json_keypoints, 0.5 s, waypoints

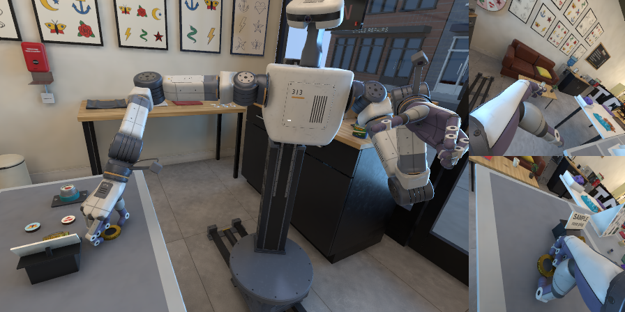R 512 -536 -1, 1 0 -100, 97 -26 1, 34, tips 15 13 109, 15 80 110, 6 44 74, -10 40 66, -21 39 59. L 559 69 328, 52 -80 -28, -84 -53 -4, 96, tips 15 12 123, 21 -106 124, 4 -106 125, -13 -107 122, -28 -104 102. Base. Camera 969 -234 449, -91 -1 -41, -4 100 7
{"right": {"points": [511.2, -535.7, 119.0, 486.0, -528.7, -1.1, 537.7, -542.7, -0.8], "thumb": [15.4, 13.3, 108.9], "index": [15.3, 80.0, 109.9], "middle": [6.2, 43.8, 74.1], "ring": [-10.1, 40.0, 66.1], "little": [-21.3, 39.4, 59.3]}, "left": {"points": [496.0, 165.6, 362.1, 509.6, 38.1, 326.0, 607.5, 100.0, 330.2], "thumb": [15.0, 12.0, 123.1], "index": [21.1, -105.6, 124.2], "middle": [4.0, -106.2, 125.3], "ring": [-12.6, -106.9, 121.5], "little": [-28.2, -104.4, 102.2]}, "base": [0.0, 0.0, 0.000]}

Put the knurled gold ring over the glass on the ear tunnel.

{"right": {"points": [512.1, -536.3, 111.8, 490.0, -529.8, -8.2, 534.4, -541.8, -8.2], "thumb": [15.9, 18.0, 107.2], "index": [16.3, 75.0, 107.9], "middle": [6.2, 43.8, 74.2], "ring": [-10.2, 40.2, 65.5], "little": [-21.0, 39.4, 59.3]}, "left": {"points": [497.3, 164.5, 361.8, 510.9, 37.0, 325.5, 608.8, 99.0, 329.7]}, "base": [0.1, 0.1, 0.000]}
